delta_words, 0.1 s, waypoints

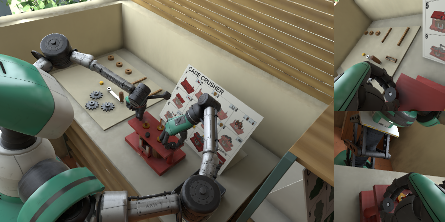R 89 709 569, 0 100 -1, -99 0 -12, 22, tips 15 29 124, 24 66 125, 6 67 125, -10 40 64, -21 40 57. L -51 709 721, 0 100 -1, 20 -1 -98, 22, tips 16 -27 124, 24 -63 125, 6 -65 126, -10 -40 64, -21 -39 58. Base. Camera 846, 6 68 73, 100 -9 0

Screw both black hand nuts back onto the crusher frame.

R left 1 cw 41 close 14t502511497i499493499m500492498r500500496l500500497 L away 2 cw 41 close 15t499485496i499506498m500508497r500500497l501500497 B500500500
